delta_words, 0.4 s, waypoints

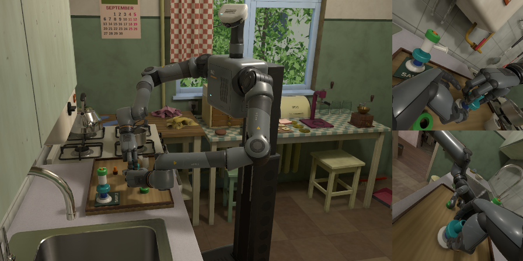R -258 642 1376, 7 100 -4, 16 -5 -99, 42, tips 18 17 124, 26 75 125, 6 75 125, -14 43 56. L -240 645 1311, -14 28 95, 97 -14 19, 29, tips 17 -15 124, 26 -77 125, 6 -44 75, -13 -40 67. Camera 726, 1 33 94, 100 -2 0

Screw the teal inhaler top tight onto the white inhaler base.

R down 7 tipaway 0 close 14t501500500i500499500m500499500r500500500 L right 54 up 27 near 11 tipnear 13 cw 6 tipright 1 close 5t499499500i500502500m500500501r500499500
